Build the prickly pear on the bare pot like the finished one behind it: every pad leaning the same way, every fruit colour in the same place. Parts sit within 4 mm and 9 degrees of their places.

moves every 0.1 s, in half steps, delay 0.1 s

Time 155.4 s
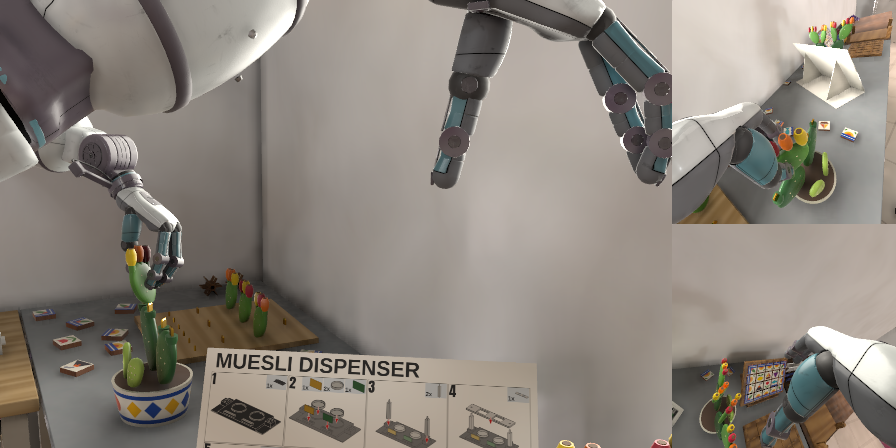C512 R539519387510599497595490472119t521486652i530630654m506630655e421523344 L414599579492597476404499527009t521458653i534429655m509428655e294520649

L500516500
L498518500
L498520501500500500500
hold
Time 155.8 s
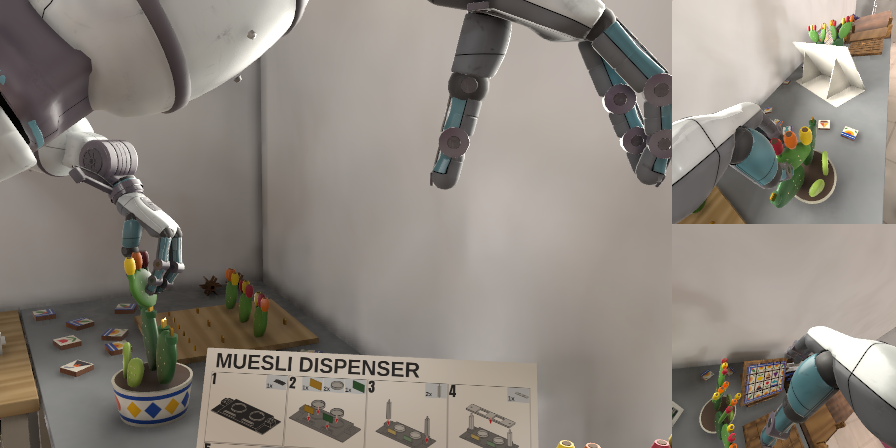C512 R539519386510599497596490472119t521486652i530630654m506630655e421523344 L414602578492597476404499527009t521459653i534429655m509428655e294521649

L500504502
hold
hold
hold
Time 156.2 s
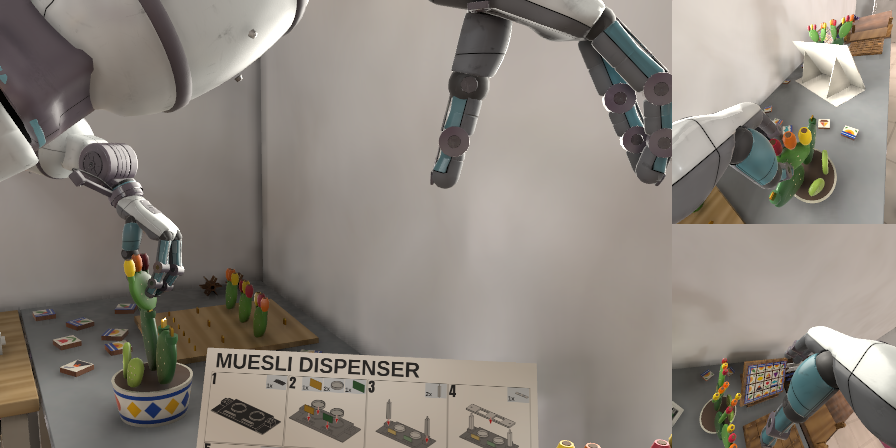C512 R539519387510599497595490472119t521486652i530630654m506630655e421523344 L414603578492597476404499527009t521459653i534429655m509428655e294521649

hold
L501502504496500501500
L500502506489500503500
L502502509484498504500
L502500507486498505500
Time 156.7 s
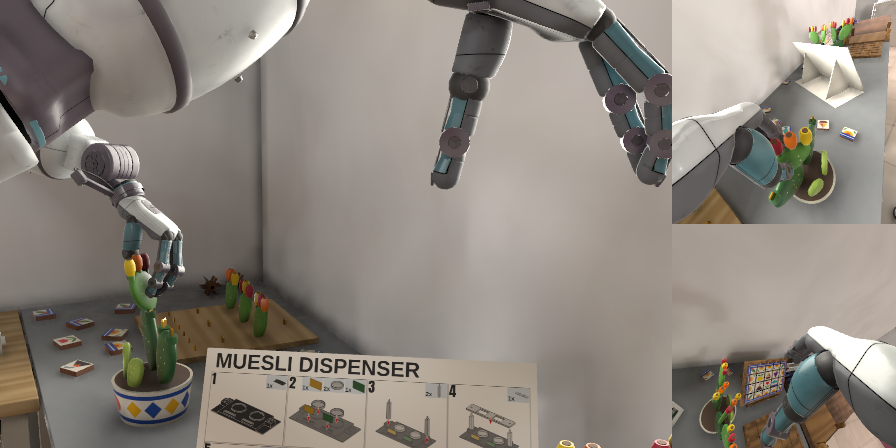C512 R539519387510599497596490472119t521486652i530630654m506630655e421523344 L414603579491595471404499527009t521459653i534429655m509428655e294522649

L501500504491500502500
L500502500
L498502500
Lt503488497
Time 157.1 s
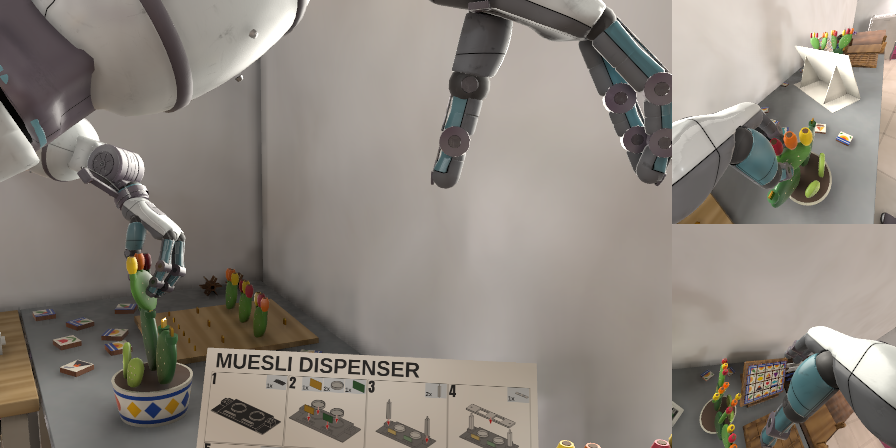C512 R539519387510599497595490472119t521486652i530630654m506630655e421523344 L414603579490593466404499527009t521459653i534429655m509428655e293522648

L500502500
L500506500
hold
L500502500
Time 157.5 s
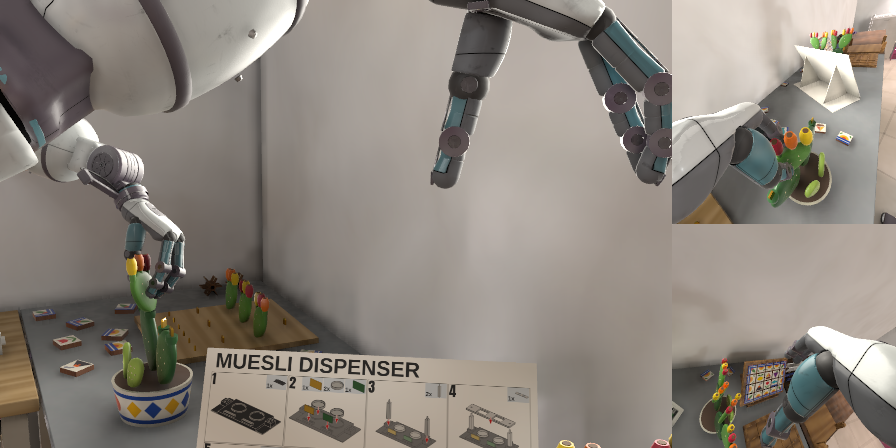C512 R539519387510599497595490472119t521486652i530630654m506630655e421523344 L414604579490593466404499527009t521459653i534429655m509429655e294522648

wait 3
L500502500t501494498i499504499m500502499
Lt499500500i500501500m500501500
Lt500501500i500499500m500499500
hold
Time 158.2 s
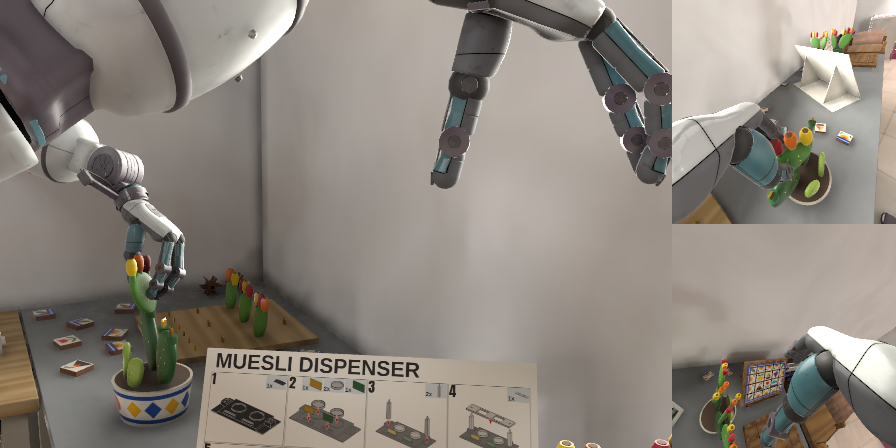C512 R539519387510599497596490472119t521486652i530630654m506630655e421523344 L414604579490593466404499527012t521461654i534428655m509428655e294522648

Lt500501500i500499500m500498500
L500502500502500499500i500498500
L500500500t500505500i500494500m500494500
L499498498504500499500t500506500i500491500m500493500
L500496498506500500500t500504500i500493500
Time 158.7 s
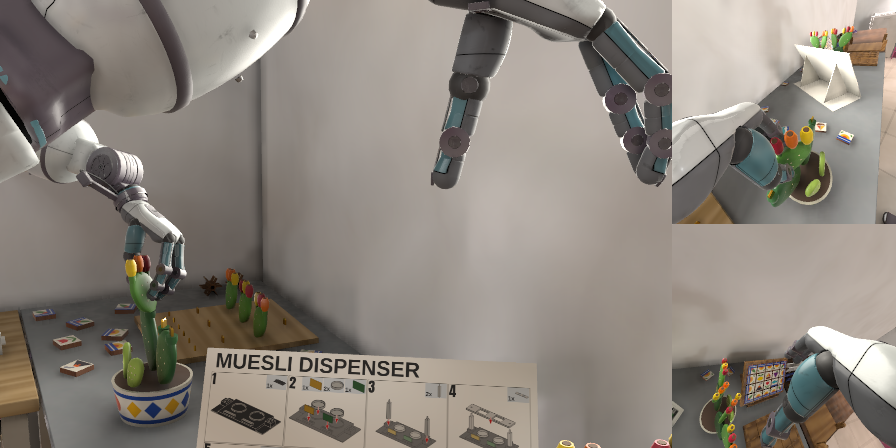C512 R539519387510599497596490472119t521486652i530630654m506630655e421523344 L414604579490594467404499527018t521463654i534424655m509424655e293522648

L501496496507500498500t501500500
hold
L499498498504500499500i500501500
L499498498506500500500
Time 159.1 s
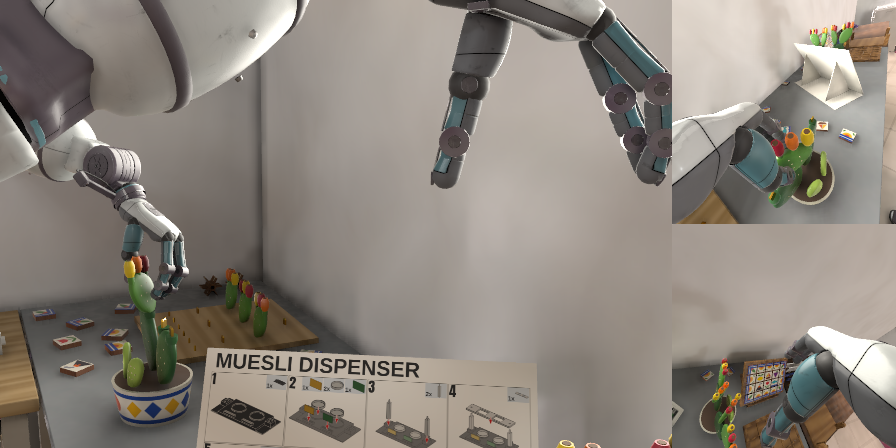C512 R539519387510599497595490472119t521486652i530630654m506630655e421523344 L414604579491595471404499526025t522465654i534419655m509420655e294522649

L500498498507500498500
L501496496506500500500
L499496498504502499500
hold
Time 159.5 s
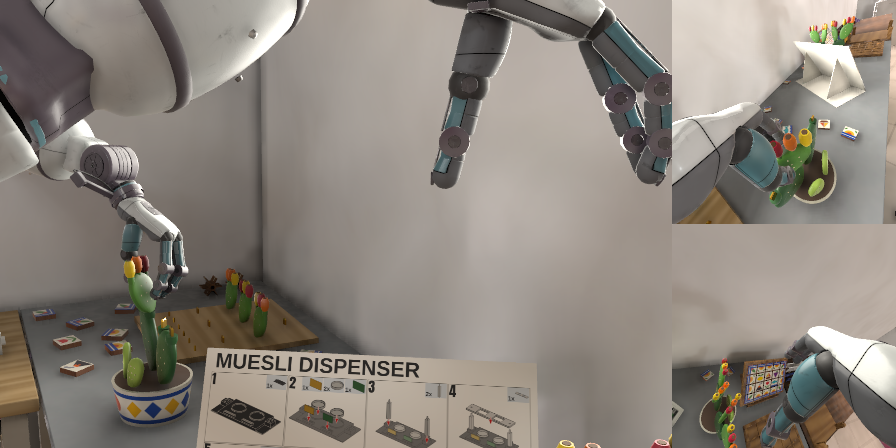C512 R539519387510599497595490472119t521486652i530630654m506630655e421523344 L414603578492597476404499527024t522464654i534420655m509420655e294522649

L500500500502500500500
hold
hold
hold
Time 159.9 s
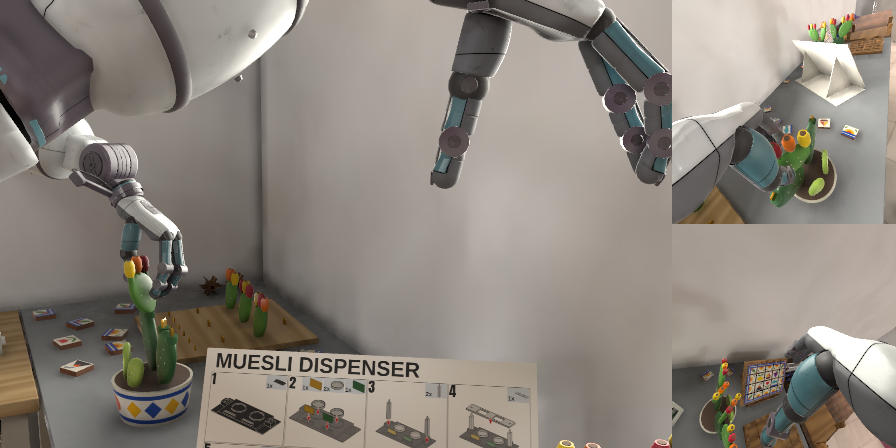C512 R539519387510599497596490472119t521486652i530630654m506630655e421523344 L414603578492597477404499527024t522464654i534420655m509420655e294522649

L500498500t500502500i500498500m500498500
L500496500t500505500i500495500m500495500
L500492500
L500486500
L500468500
